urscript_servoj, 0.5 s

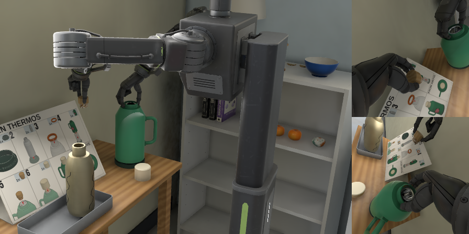R joints 90 53 -115 128 47 -42 49, 418 -102 249, -3 0 -100, 70 71 -2, 45, tips 11 10 104, 19 67 105, 4 67 105, -9 36 47, -18 35 43. L joints 97 48 -110 116 68 -42 33, 494 96 313, 0 0 -100, -71 71 0, 29, tips 12 -17 104, 20 -59 105, 5 -59 105, -8 -36 47, -18 -35 43. Torso joints 848. Base. Camera -392 1389 828, 36 -87 -35, -92 -40 4
servoj([1.5642, 0.9240, -2.0092, 2.2316, 0.8134, -0.7298, 0.8467]) # right
rq_move(114) # right
set_thumb([0.011, 0.010, 0.104]) # right
set_index([0.019, 0.067, 0.105]) # right
set_middle([0.004, 0.067, 0.105]) # right
set_ring([-0.009, 0.036, 0.047]) # right
set_little([-0.018, 0.035, 0.043]) # right
servoj([1.6960, 0.8418, -1.9127, 2.0219, 1.1908, -0.7299, 0.5744]) # left
rq_move(163) # left
set_thumb([0.012, -0.017, 0.104]) # left
set_index([0.020, -0.059, 0.105]) # left
set_middle([0.005, -0.059, 0.105]) # left
set_ring([-0.008, -0.036, 0.047]) # left
set_little([-0.018, -0.035, 0.043]) # left
set_torso([0.848])
set_base([0.000, 0.000, 0.0000])

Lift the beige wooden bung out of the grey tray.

servoj([1.5841, 0.6626, -2.0533, 2.3145, 0.6119, -1.3871, 1.9483]) # right
rq_move(160) # right
set_thumb([0.017, 0.050, 0.091]) # right
set_index([0.018, 0.045, 0.100]) # right
set_middle([0.004, 0.046, 0.099]) # right
set_little([-0.018, 0.035, 0.042]) # right
servoj([1.7005, 0.8454, -1.9127, 2.0235, 1.1959, -0.7297, 0.5706]) # left
rq_move(209) # left
set_thumb([0.014, -0.033, 0.101]) # left
set_index([0.019, -0.052, 0.103]) # left
set_middle([0.005, -0.052, 0.103]) # left
set_torso([0.846])
set_base([0.000, 0.000, -0.0001])
